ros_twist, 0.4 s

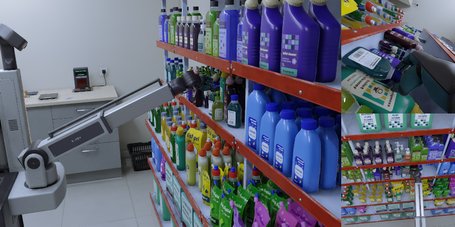R 933 66 468, 93 13 -33, -14 99 0, 39, tips 15 21 122, 21 75 123, 4 75 123, -12 75 119, -28 77 107. Base. Camera 328 -1575 832, 21 94 -27, 97 -23 -4

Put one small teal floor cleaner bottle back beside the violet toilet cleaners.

twist: {linear: {x: -0.003, y: -0.003, z: 0.000}, angular: {x: 0.00, y: 0.00, z: 0.00}}
gripper: {position: 0.026}
thumb: {thumb_x: 0.000, thumb_y: 0.012, thumb_z: 0.000}
index: {index_x: 0.000, index_y: -0.029, index_z: -0.001}
middle: {middle_x: 0.000, middle_y: -0.015, middle_z: 0.000}
ring: {ring_x: 0.000, ring_y: -0.013, ring_z: 0.000}
little: {little_x: 0.000, little_y: -0.013, little_z: 0.001}
cmd_vel: {linear: {x: 0.000, y: 0.000}, angular: {z: 0.000}}
